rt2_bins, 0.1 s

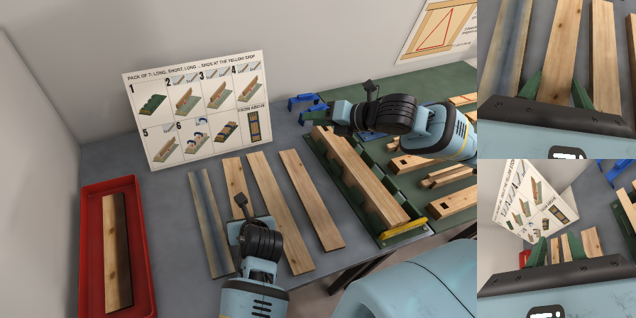R 547 15 203, 71 43 -55, -1 -79 -62, 40. L 416 252 17, 65 -9 -75, -14 -99 0, 57. Base. Camera 97 390 699, 60 -22 -77, -33 -94 1

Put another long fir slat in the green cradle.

0 128 128 128 128 128 128 162 128 128 133 128 128 128 145 128 128 128
